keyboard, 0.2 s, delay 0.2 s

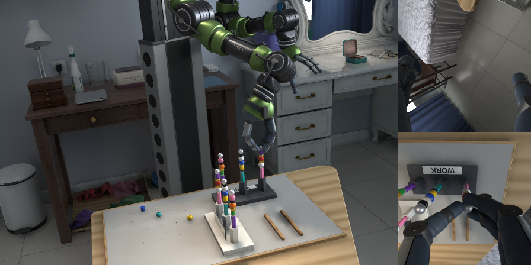R 133 500 1120, 0 100 0, 94 0 35, 1, tips 0 -10 145, 12 7 146, -12 10 147. L 358 424 1516, 38 76 -53, -40 65 64, 126, tips 0 75 145, 12 -74 147, -12 -74 147. Base. Camera 670, -3 37 93, 100 9 0

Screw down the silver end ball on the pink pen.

R> f1 e3 z19 thumb 0 -11 1 index 0 10 1 middle 0 10 1
